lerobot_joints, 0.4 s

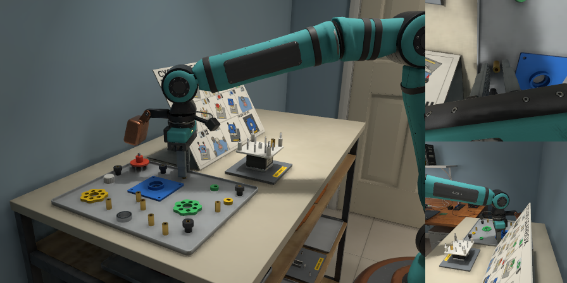R joints -41 14 91 0 75 10, 621 477 26, 0 -1 -100, -50 86 -1, 22. Base. Camera -6 1088 399, 62 -72 -32, -76 -65 0
{"j1.pos": -40.5, "j2.pos": 14.5, "j3.pos": 90.8, "j4.pos": -0.4, "j5.pos": 74.7, "j6.pos": 10.5, "grip.pos": 20, "forward.pos": 0.0, "left.pos": 0.0, "turn_left.pos": 0.0}

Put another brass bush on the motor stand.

{"j1.pos": -40.5, "j2.pos": 14.4, "j3.pos": 90.4, "j4.pos": -0.4, "j5.pos": 75.3, "j6.pos": 10.5, "grip.pos": 0, "forward.pos": 0.0, "left.pos": 0.0, "turn_left.pos": 0.0}
